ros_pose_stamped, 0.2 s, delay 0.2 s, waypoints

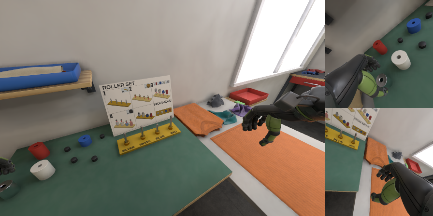R 378 -299 231, -1 0 -100, 100 9 -1, 49, tips 14 15 124, 21 79 125, 4 79 125, -13 80 122, -28 81 110. L 309 554 78, 0 0 -100, -89 -45 0, 63, tips 15 -8 124, 21 -86 125, 4 -86 126, -13 -87 122, -27 -89 109. Base. Head 0 32. Camera 110 1 496, 85 0 -52, 0 -100 0
right_pose: {position: {x: 0.3777, y: -0.2986, z: 0.2314}, orientation: {x: -0.676, y: -0.737, z: 0.002, w: 0.003}}
right_gripper: {position: 0.0493}
right_thumb: {thumb_x: 0.0145, thumb_y: 0.0147, thumb_z: 0.1242}
right_index: {index_x: 0.0214, index_y: 0.0791, index_z: 0.1253}
right_middle: {middle_x: 0.0036, middle_y: 0.0790, middle_z: 0.1252}
right_ring: {ring_x: -0.0128, ring_y: 0.0797, ring_z: 0.1217}
right_little: {little_x: -0.0278, little_y: 0.0813, little_z: 0.1097}
left_pose: {position: {x: 0.3092, y: 0.5540, z: 0.0783}, orientation: {x: 0.851, y: -0.526, z: 0.003, w: 0.001}}
left_gripper: {position: 0.0633}
left_thumb: {thumb_x: 0.0146, thumb_y: -0.0077, thumb_z: 0.1245}
left_index: {index_x: 0.0209, index_y: -0.0859, index_z: 0.1252}
left_middle: {middle_x: 0.0040, middle_y: -0.0860, middle_z: 0.1256}
left_ring: {ring_x: -0.0126, ring_y: -0.0868, ring_z: 0.1218}
left_little: {little_x: -0.0274, little_y: -0.0889, little_z: 0.1091}
base: {forward: 0.0000, left: 0.0000, turn_left: 0.000}
head: {pan: 0.003, tilt: 0.550}

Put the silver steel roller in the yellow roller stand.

right_pose: {position: {x: 0.3784, y: -0.2990, z: 0.2311}, orientation: {x: -0.676, y: -0.737, z: 0.002, w: 0.004}}
right_gripper: {position: 0.0489}
right_thumb: {thumb_x: 0.0145, thumb_y: 0.0145, thumb_z: 0.1243}
right_index: {index_x: 0.0213, index_y: 0.0789, index_z: 0.1253}
right_middle: {middle_x: 0.0036, middle_y: 0.0786, middle_z: 0.1252}
right_ring: {ring_x: -0.0127, ring_y: 0.0785, ring_z: 0.1218}
right_little: {little_x: -0.0277, little_y: 0.0811, little_z: 0.1097}
left_pose: {position: {x: 0.3035, y: 0.5651, z: 0.0760}, orientation: {x: 0.853, y: -0.521, z: 0.000, w: -0.003}}
left_gripper: {position: 0.0630}
left_thumb: {thumb_x: 0.0147, thumb_y: -0.0079, thumb_z: 0.1245}
left_index: {index_x: 0.0209, index_y: -0.0861, index_z: 0.1252}
left_middle: {middle_x: 0.0041, middle_y: -0.0854, middle_z: 0.1256}
left_ring: {ring_x: -0.0126, ring_y: -0.0867, ring_z: 0.1217}
left_little: {little_x: -0.0272, little_y: -0.0882, little_z: 0.1091}
base: {forward: -0.0003, left: 0.0004, turn_left: 0.001}
head: {pan: 0.006, tilt: 0.551}
